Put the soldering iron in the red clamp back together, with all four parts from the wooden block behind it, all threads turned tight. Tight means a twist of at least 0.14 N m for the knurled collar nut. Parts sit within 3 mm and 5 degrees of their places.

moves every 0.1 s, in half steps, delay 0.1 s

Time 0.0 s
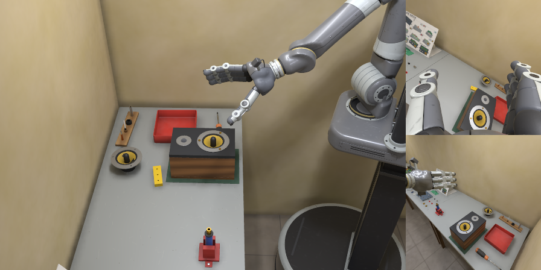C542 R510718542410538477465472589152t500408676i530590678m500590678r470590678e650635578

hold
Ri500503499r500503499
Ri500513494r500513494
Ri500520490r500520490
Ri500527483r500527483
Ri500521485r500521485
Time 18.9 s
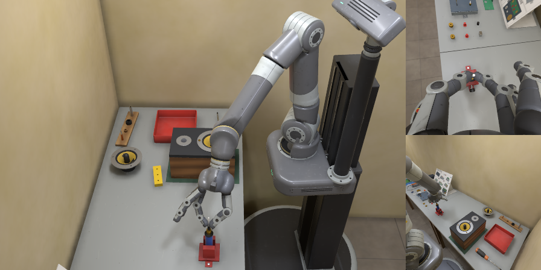C542 R497792476480583447404494526000t500486675i530596676m500509678r470596676e571673561

hold
R500510500
R500520500
R498520501
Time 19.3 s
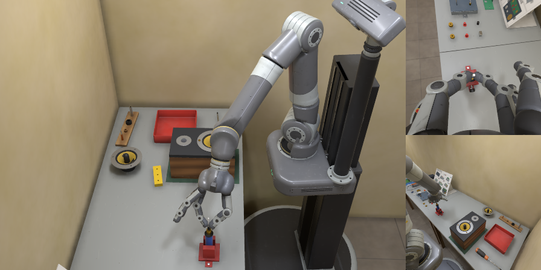C542 R498794476480583447404493526000t500486675i530596676m500509678r470596676e567673563

R498512501
R501506502
hold
hold
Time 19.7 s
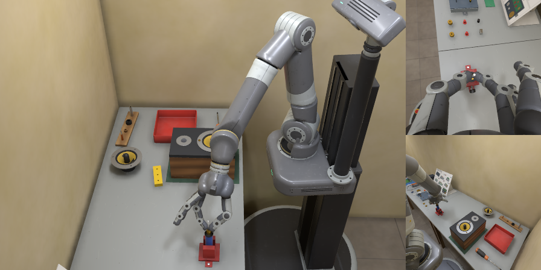C542 R497796477480582447404494526000t500486675i530596676m500509678r470596676e565674564

hold
Rt500504499m500495498
Rt500501500m500499500
Rt500498500m500501500
Rt500497500m500503500
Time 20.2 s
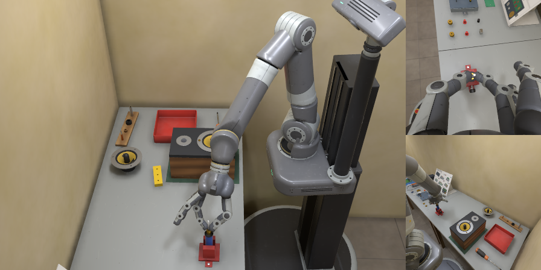C542 R498796477480583447404493526002t500485675i530596676m500510678r470596676e565674563

Rt500496500m500504500
Rt500496500
Rt500498500i500510495m500505500r500510495
Ri500519489r500519489
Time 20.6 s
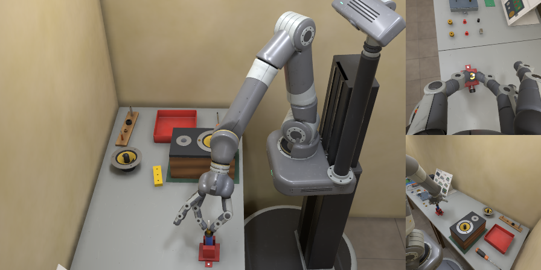C542 R498796477480583447404493526010t500481675i530598675m500514678r470598675e565674564

Ri500519488r500519488
Ri500516489r500516489
Ri500511491m500501500r500511491
Ri500508494r500508494
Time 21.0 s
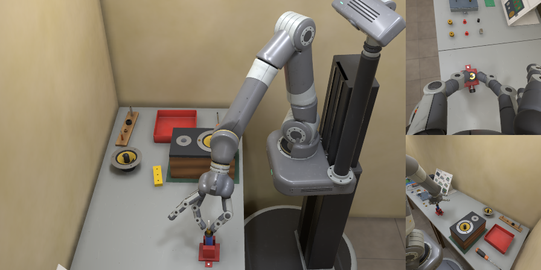C542 R497796477480583447404493526013t500481675i530620661m500517678r470620661e565674564

hold
Ri500502498r500502498
Rt500499500
R500490500i500502498r500502498
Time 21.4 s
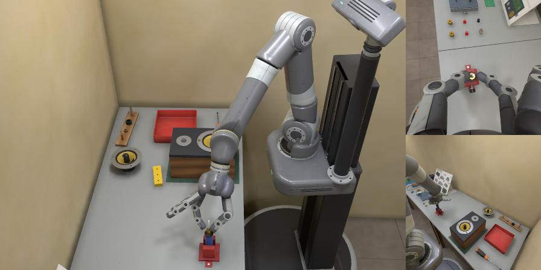C542 R497796477480583447404493526013t500481675i530622660m500517678r470622660e565674564

R500472500i500503497r500503497
R502456499i500503497r500503497
R502448499i500505496r500505496
R508456498
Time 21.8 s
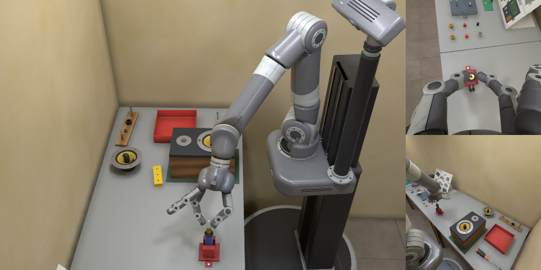C542 R498788476480583447404493526014t500480675i530621660m500517678r470621660e577673558

R522474496i500503497r500503497
R524494495
R516510497
R506522499
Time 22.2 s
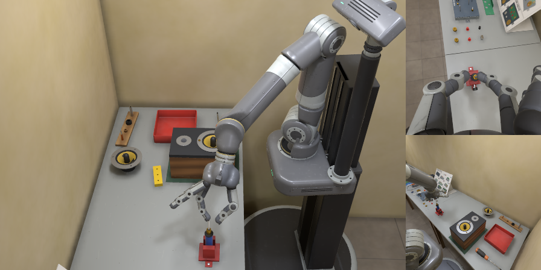C542 R502786476480583447404493526014t500480675i530624657m500517678r470624657e585673555

R500524500
R503522501
Rm500501502
R505510502m500502503
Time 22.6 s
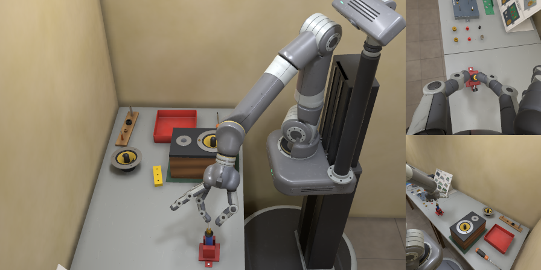C542 R501787475479582447404492526013t500480675i530624657m500516676r470624657e583673556

R505496502e511502490
R495488503m500501503e507502492
R478488506e484500503
R475500508m500499500
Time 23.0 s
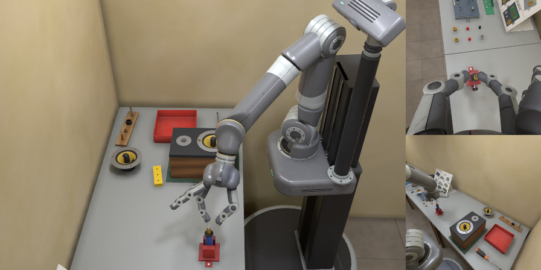C542 R500785476480583447404493526015t500480675i530624657m500519679r470624657e584673555

R484518503m500499499
R494528501
R498530501
R500522500
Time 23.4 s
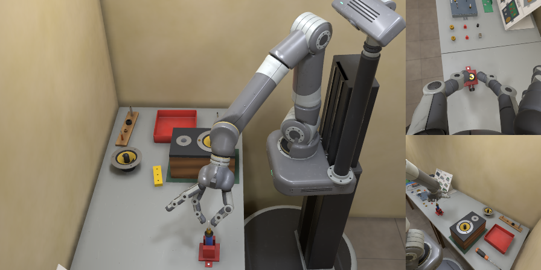C542 R498790477480583447404494526014t500480675i530624657m500517678r470624657e574673560

hold
R501502502
Rt500503501m500495500
Rt500504501m500494500
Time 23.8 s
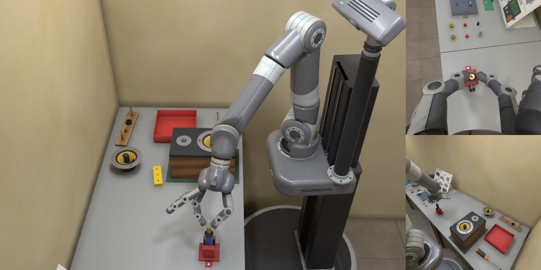C542 R498791477480583447404493526013t500480676i530624657m500517678r470624657e572673561

Rt500505500m500494499
Rt500506500m500494500
Rt500506500m500494500
Rt500501499m500499499
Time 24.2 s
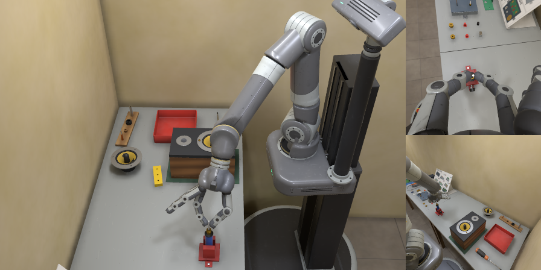C542 R498791477480583447404493526001t500485677i530624657m500510679r470624657e572673561

Rt500504497i500498502m500493496r500498502
Rt500509496i500493506m500486493r500493506
Rt500511495i500493506m500483492r500493506
Ri500492506r500492506
Rt500511495i500492506r500492506
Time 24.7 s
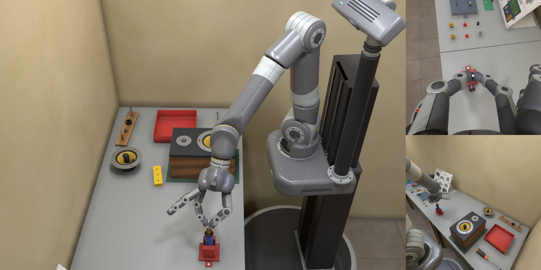C542 R498792477480583447404493526000t500486676i530618662m500509677r470618662e572673561

R500498500i500492506r500492506
Ri500492505r500492505
Ri500492505r500492505
Ri500492505r500492505
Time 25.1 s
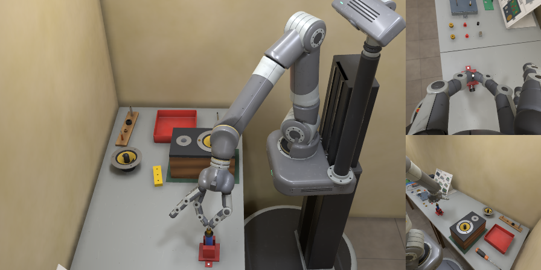C542 R498792477480583447404493526000t500486675i530608669m500509677r470608669e572673561

Ri500492505r500492505
hold
hold
R501494502
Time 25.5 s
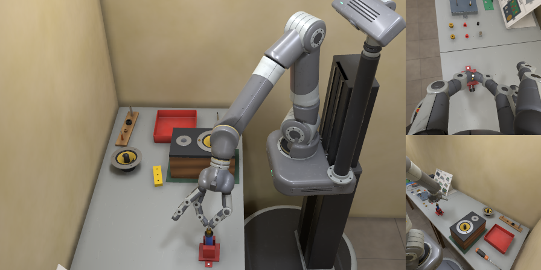C542 R498792477480583447404493526000t500486675i530600675m500509677r470600675e572673561

hold
R500492500
hold
R500492500
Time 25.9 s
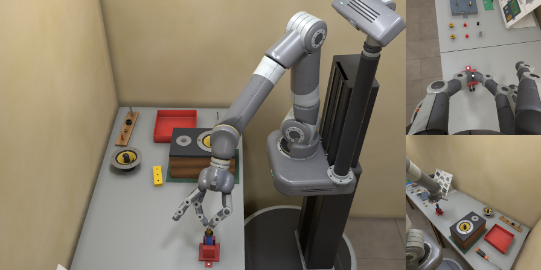C542 R498791477480583447404494526000t500486675i530599675m500509678r470599675e573673560

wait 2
R501494502t500508497m500488495
R501496502t500503499m500496498
Rt500499500m500501500
Rt500498500m500502500
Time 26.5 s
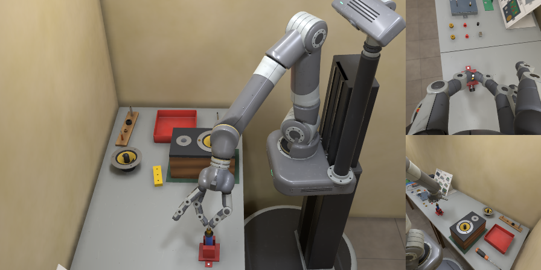C542 R498791477480583447404493526002t500485676i530599675m500510678r470599675e573673560

Rt500497500m500503500
Rt500496499m500504499
Rt500496500i500512492m500505500r500512492
R500502500t500498500i500515491r500515491
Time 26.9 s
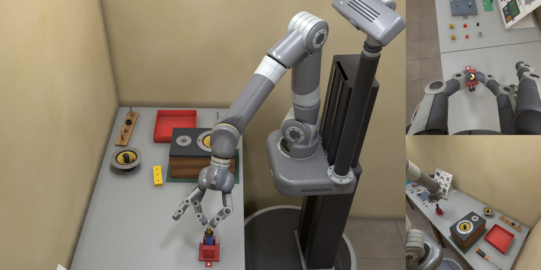C542 R498790477480582447404493526010t500482675i530602674m500515678r470602674e574673560

R500490500t500495500i500516490m500506500r500516490
R500470500i500513490m500505500r500513490
R489460514500506500500i500507494r500507494
R470464539500516500500i500508493r500508493
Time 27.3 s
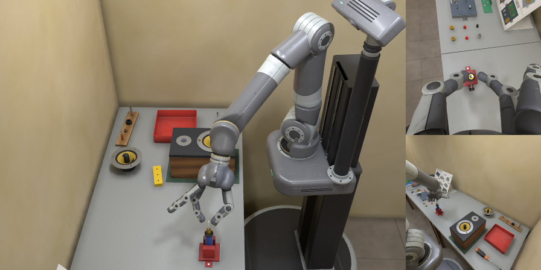C542 R497785478479583448404493528019t500477675i530617664m500520678r470617664e581673556

R449478560499526498500
R437498572499530498500i500508493r500508493
R430512577500532500500i500505496r500505496
R433516578500534500500i500502498r500502498
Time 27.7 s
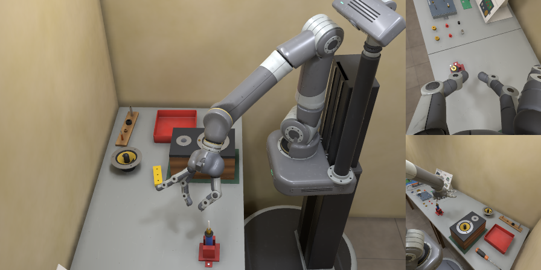C542 R483784493469582453412494548021t500477675i530624657m500521678r470624657e582673556

R435514577503534501500
R433514578503534501500
R431514579500536500500
R433512578500536500500
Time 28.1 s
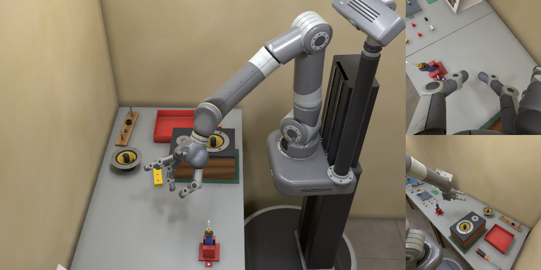C542 R468787511458583462428495569021t500477675i530624657m500521678r470624657e574672561

R436512579501534502500
R438514580501534502500
R439514582503536501500
R440514584503536501500
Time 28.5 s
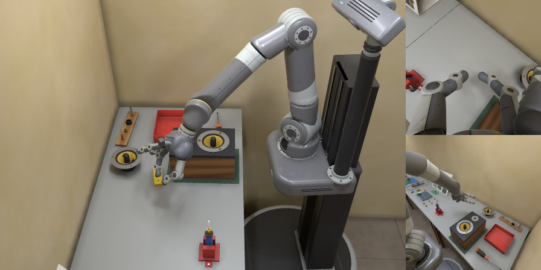C542 R454790529450583475448494585021t500477675i530625657m500521678r470624657e565674569

R442516583501536502500
R445514586501538502500
R448514587503538501500
R451512588503538501500
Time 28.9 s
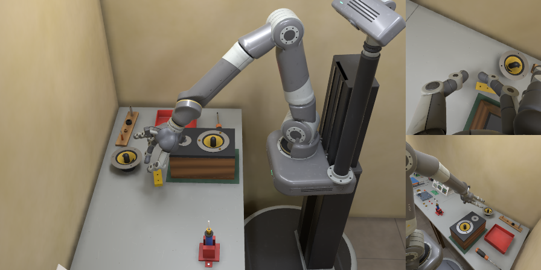C542 R442794548445583490474494596021t500477675i530625657m500521678r470624657e556675570

R452514589500538500500
R454514590500538500500e460512495
R456514589503538501500e458514491
R457512591503536501500e457516485
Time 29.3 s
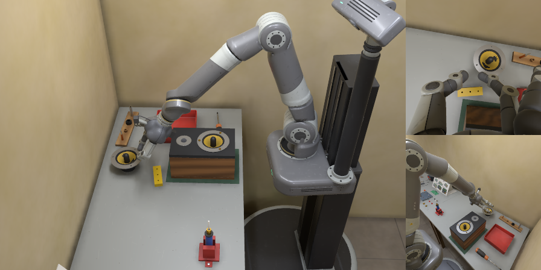C542 R432797568445583506502495600021t500477675i530625657m500521678r470624657e547678569

R459512590503536501500e457518483
R462514589503538501500
R462514589501538502500
R462514589501536502500
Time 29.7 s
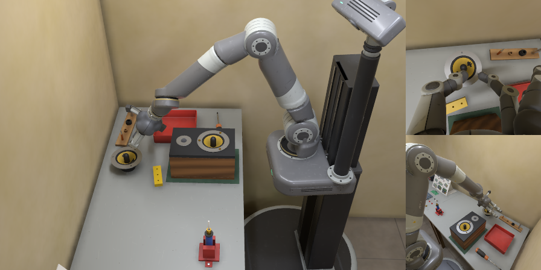C542 R423800589448583521530495595021t500477675i530625657m500521678r470624657e537683567

R463514591503536501500
R465514585502534499500
R469512570500530500500
R478508552501522502500
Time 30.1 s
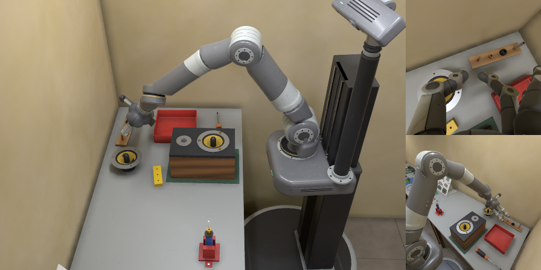C542 R416803607455583533553494585021t500477675i530625657m500521678r470624657e526689567

R488504530503512501500
hold
hold
hold
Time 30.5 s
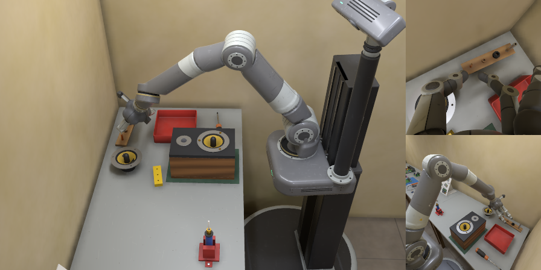C542 R415804612457583536557494582021t500477675i530625657m500521678r470624657e523691566

R500500500500500500500
R498502501
R487508506
R476518514e476518516
